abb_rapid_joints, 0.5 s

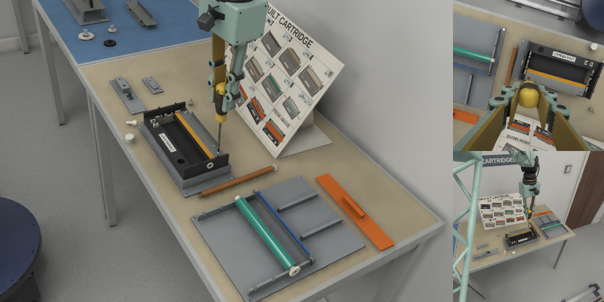R joints 38 32 88 0 59 134, 669 -500 221, 0 0 -100, -14 99 0, 30. Torso joints 15. Base. Camera 196 -1220 818, 43 62 -66, 86 -50 8
MoveAbsJ [38.0,32.4,88.5,-0.1,59.3,134.0], vmax, fine, tool0;
g_MoveTo 30.4;
Set_torso [14.5];
Set_base [0.0,0.0,0.0];

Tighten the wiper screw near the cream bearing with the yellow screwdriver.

MoveAbsJ [37.9,32.5,88.9,-0.1,58.7,169.9], vmax, fine, tool0;
g_MoveTo 21.3;
